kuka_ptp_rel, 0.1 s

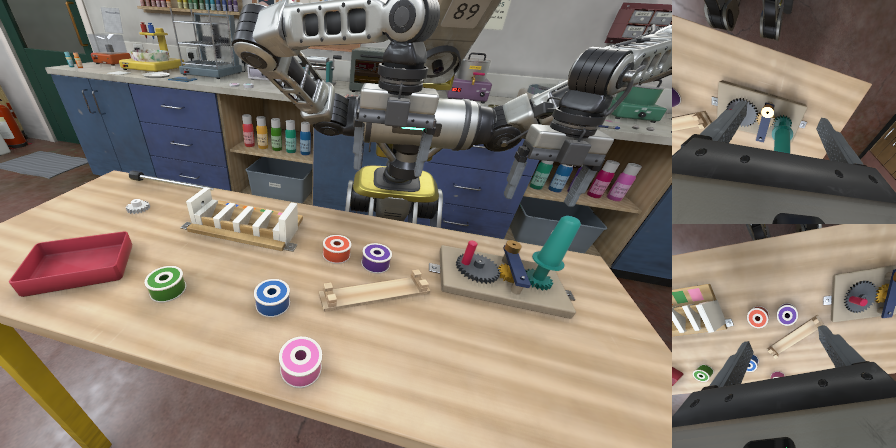R joints 131 25 -101 92 -53 97 -112, 395 -80 208, -1 0 -100, 4 100 0, 92. L joints -24 134 46 117 131 -83 47, 342 214 155, 0 0 -100, 6 100 0, 98. Torso joints 241. Base. Camera 890 -120 411, -83 -7 -56, -12 99 5

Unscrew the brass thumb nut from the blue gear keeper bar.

R: PTP_REL {A1 -0.26, A2 -0.28, A3 -0.82, A4 -0.50, A5 0.97, A6 -0.54, A7 4.72}
R: GRIP(52.0)
L: PTP_REL {A1 -1.43, A2 -0.28, A3 1.37, A4 -0.16, A5 -0.74, A6 -0.37, A7 -7.51}
L: GRIP(58.1)
